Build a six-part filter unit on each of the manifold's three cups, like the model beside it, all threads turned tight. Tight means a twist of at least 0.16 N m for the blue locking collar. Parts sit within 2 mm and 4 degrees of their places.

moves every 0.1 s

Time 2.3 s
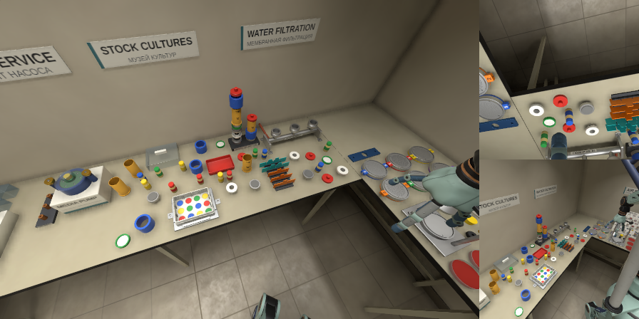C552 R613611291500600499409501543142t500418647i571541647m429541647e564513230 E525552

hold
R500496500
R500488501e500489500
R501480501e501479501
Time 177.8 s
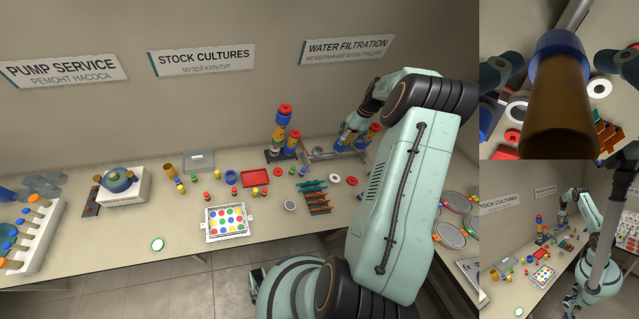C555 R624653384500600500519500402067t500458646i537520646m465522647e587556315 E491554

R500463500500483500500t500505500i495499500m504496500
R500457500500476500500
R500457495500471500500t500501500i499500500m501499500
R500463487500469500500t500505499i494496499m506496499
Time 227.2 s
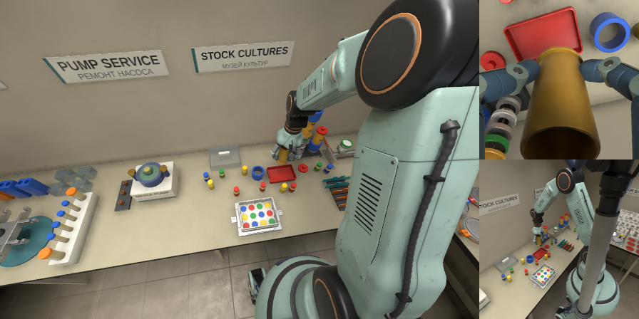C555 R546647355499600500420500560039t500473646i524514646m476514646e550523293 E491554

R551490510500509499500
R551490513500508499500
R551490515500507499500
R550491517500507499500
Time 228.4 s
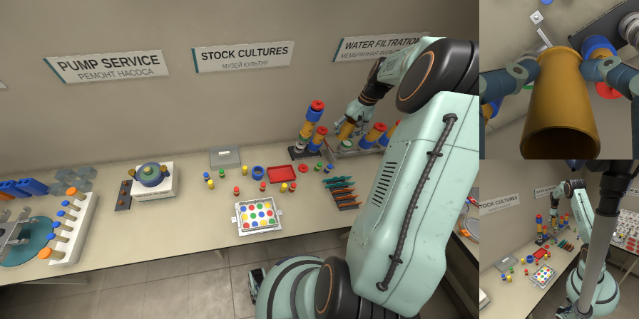C555 R615635378500600499444501583039t500473646i524514646m476514646e579540307 E491554

R541505518501503500500
R533510514
R523513510
R512512506
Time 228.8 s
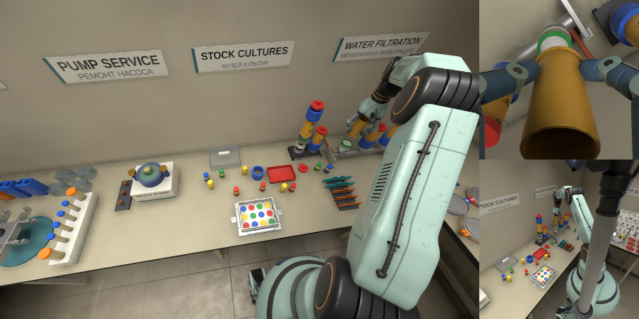C555 R629639384499600500446500584039t500473646i524514646m476514646e588552312 E491554

R505509503
R501505501
hold
hold
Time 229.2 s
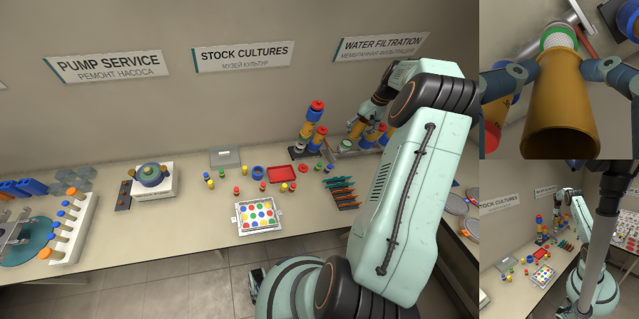C555 R630641385500600500446500584039t500473646i524514646m476514646e589554313 E491554

hold
R500506499
R500513498
R499520498
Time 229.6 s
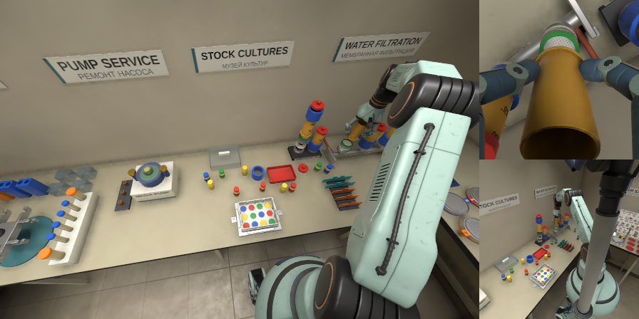C555 R630645385500600500446500584039t500473646i524514646m476514646e589555314 E491554

R499522499
R500519500
R500514500
R500509500
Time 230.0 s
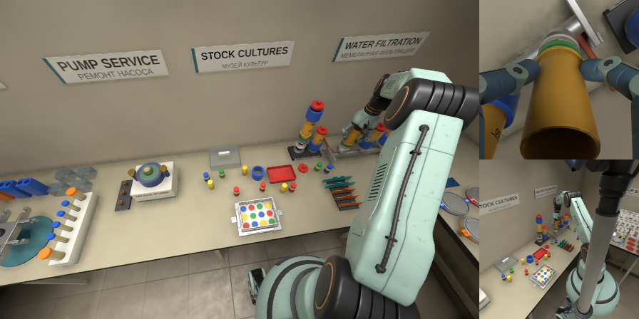C555 R630653385500600500446500584039t500473646i524514646m476514646e590558315 E491554

R500506500
R500504499
R500503499m509494497
R500502500
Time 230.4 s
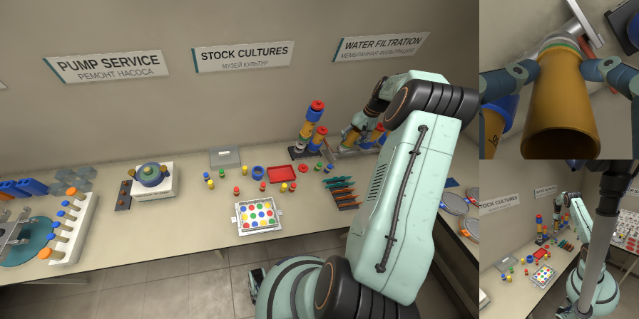C555 R630654385500600500446500584039t500473646i524514646m476514646e590559315 E491554

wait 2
R500500500t500506498i493495497m507495497
Rt500502499i497498499m502498499
Rt500499500i501501500m499501500
Rt500497500i503502500m497502500
Rt500495500i504502500m496503500
R500499500t500499500i501500500m500501500
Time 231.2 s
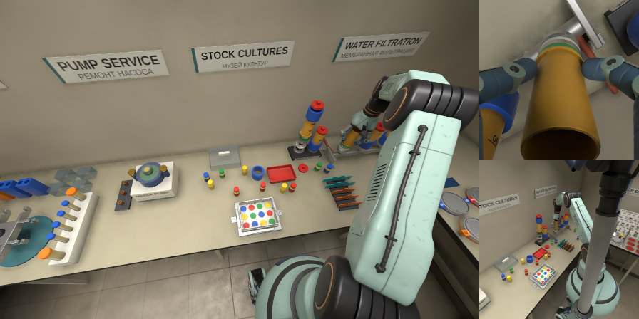C555 R630654385500600500446500584045t500470646i526516646m473515646e590559315 E491554

R500493500t500493500i506503500m494503500
R500484500t500491500i508505500m492505500
R500473500t500491500
R500464500
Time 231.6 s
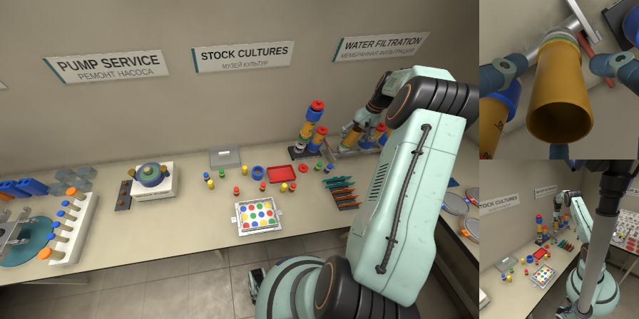C555 R630648385500600500446500584062t500461646i533519646m467519646e589556314 E491554

R495457496t500498500
R488457490i501500500
R475474479499499500500i501500501m499500501
R464494470499497500500
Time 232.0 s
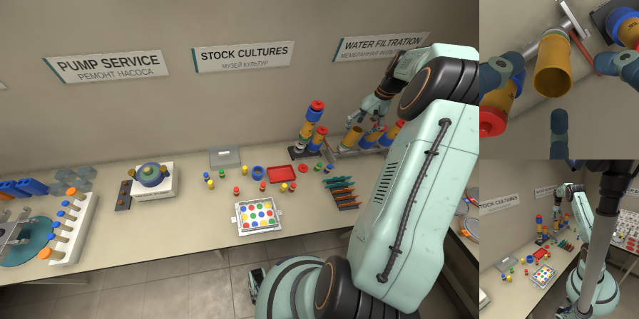C555 R625632380500600500446500584066t500459646i535521646m465521646e584544308 E491554

R459506465500496500500
R459511465500495500500
R459515466499494500500
R459517467499493500500
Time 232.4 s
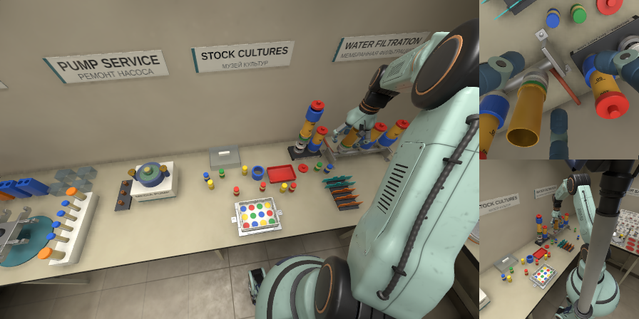C555 R607636365501600500440500580067t500459646i536521647m464521647e574530298 E491554

R457517470499493501500
R455517474499493501500
R453518479500492500500
R451519483500492500500
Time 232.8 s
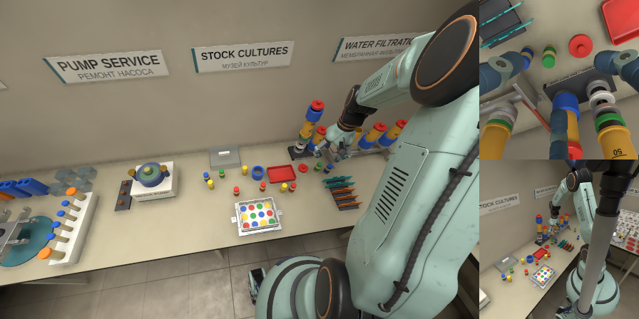C555 R590643355501600500432500574067t500459646i536521647m464521647e565524293 E491554

R449518488499492501500
R449518494499492501500
R449518499500492501500
R449518504500492501500
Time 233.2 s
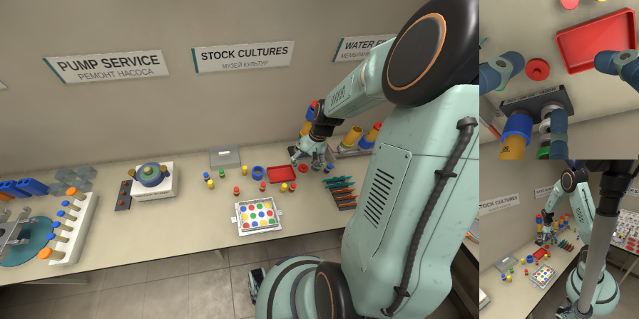C555 R568651351501600500424501565067t500459646i536521647m464521647e556524295 E491554

R449518507500493500500
R449518510500494500500
R449520511500494501500
R452522511500494501500
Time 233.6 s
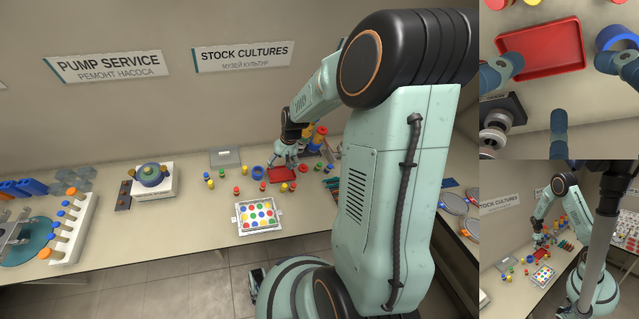C555 R546659354501600500418501557067t500459646i536521647m464521647e546530302 E491554

R456524510500495501500
R462526509500496501500
R473526507
R483524504501499501500
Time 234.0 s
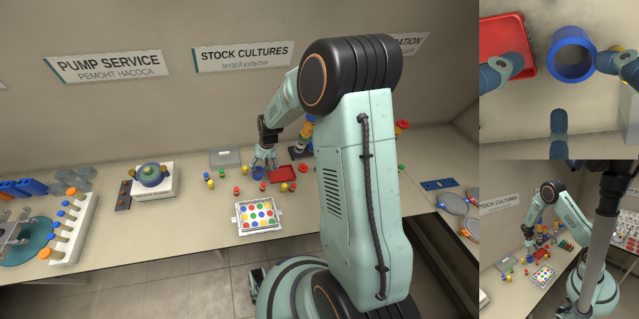C555 R528670359501600499414501551067t500459646i536521647m464521647e538539309 E491554

R492518502
R497511501
R499505500500500500500
hold
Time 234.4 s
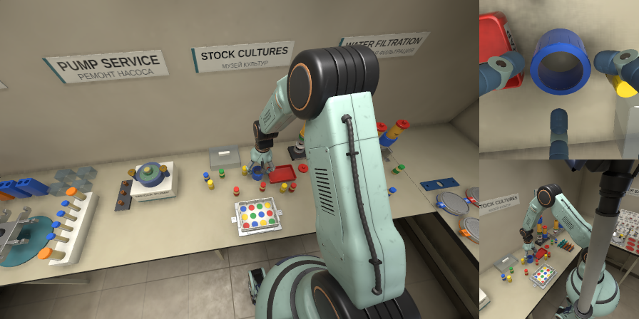C555 R525677360500600500414500550067t500459646i536521647m464521647e536543312 E491554

hold
R500506500
R500511500
R500512500
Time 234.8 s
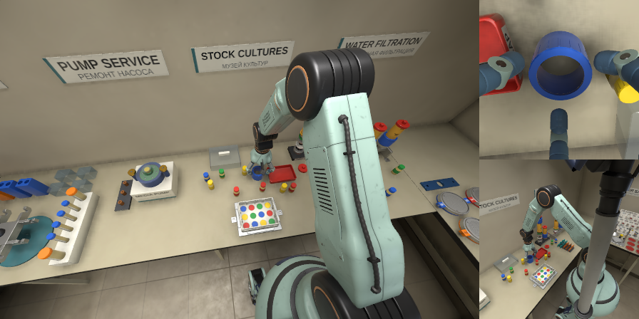C555 R524680360500600500414500550067t500459646i536521647m464521647e535544314 E491554

R500510500t500505501i494497500m506497500
R500507500t500501500i497498499m503499499
R500504500t500505499i493496498m507496498
Rt500506500i495497500m505497500
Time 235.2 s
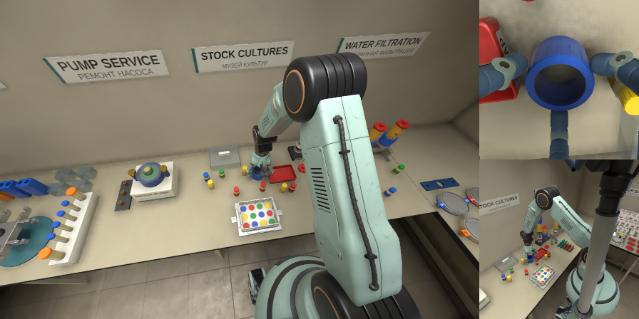C555 R524683359500600500414500550060t500462647i533519647m467519647e535547315 E491554

R500501500t500505500i500500501m499500500
Rt500500501i499500500m501500500
Rt500502499i494497498m506497498
Rt500506498i489493497m511494497
Rt500508498i489493497m512493497
R500499500t500508498i489494497m511494497
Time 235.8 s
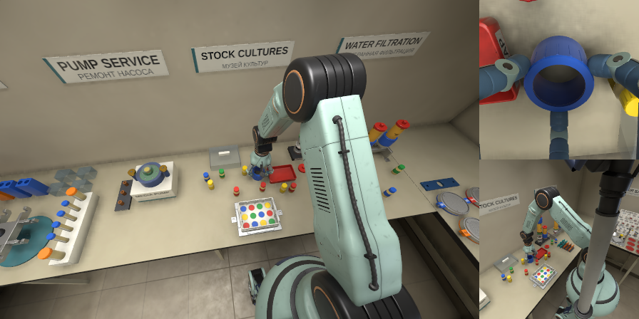C555 R524683360500600500414500550055t500464646i531517646m469518646e535547315 E491554

R500492500
R501484500
R508474501500499500500
R516467501500497500500
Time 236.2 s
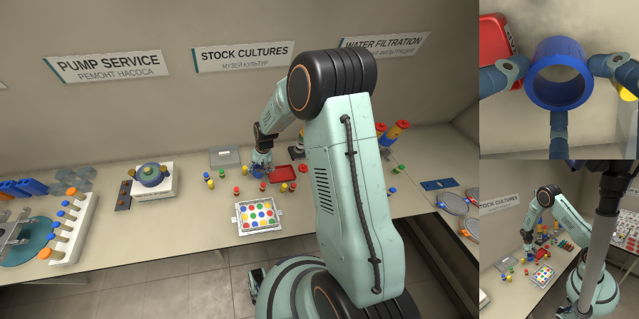C555 R526676360500600500413500550055t500464646i531517646m470517646e536542312 E491554

R526462501500493500500
R533460500500490500500
R538461501500487500500
R540462501500485500500
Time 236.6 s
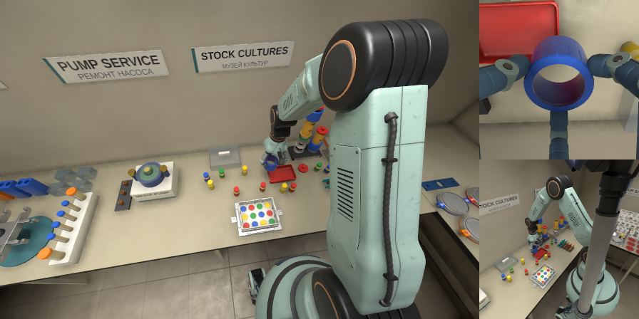C555 R539659360500600501407500537055t500464646i531517646m470517646e545531303 E491554

R541464501499484499500
R542464502499482499500
R542466503500480500500
R543467504500480500500
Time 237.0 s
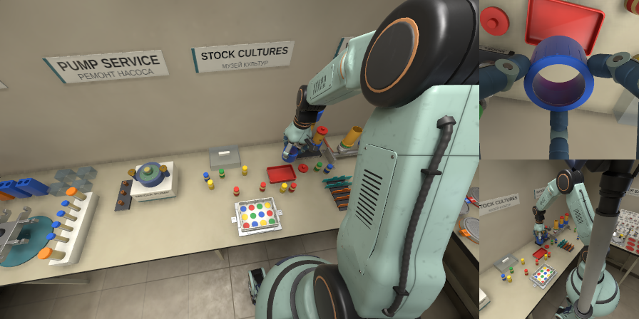C555 R557644360499600500401499511055t500464646i531517646m470517646e553525295 E491554

R544467506500479499500
R543469508500479499500
R544471510500479499500
R545472512500479499500
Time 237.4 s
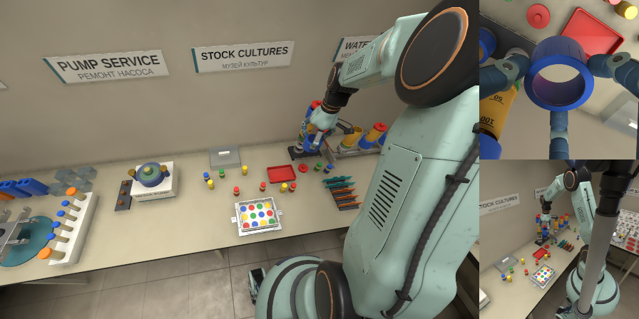C555 R576630363500600500402500480055t500464646i531517646m470517646e560522291 E491554

R545473514500479499500
R545475517500479500500
R546477520500480500500
R546479521501482499500
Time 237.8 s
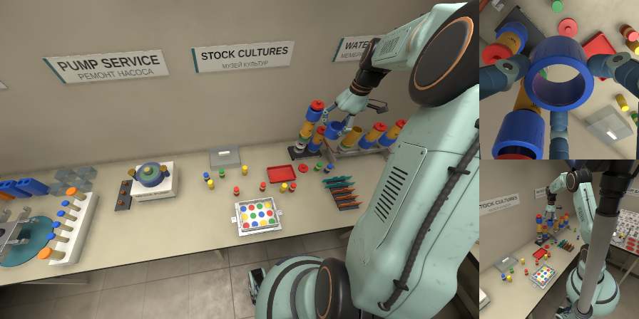C555 R596619370499600499413499451055t500464646i531517646m470517646e568526295 E491554

R546481523501483499500
R546484524500485499500
R544490524500488500500
R541496523501490500500
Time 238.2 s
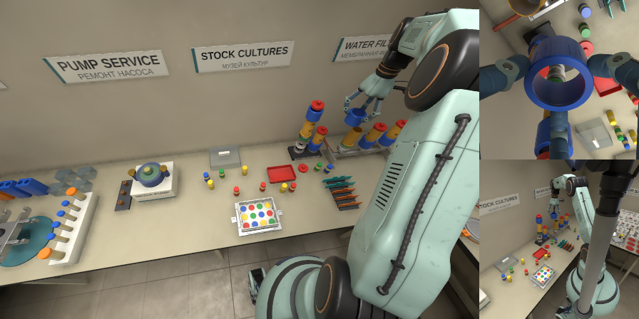C555 R616612380499600499426499433055t500464646i531517646m470517646e578537304 E491554

R532506518501493499500
R522513512500496499500
R511513506
R504510503
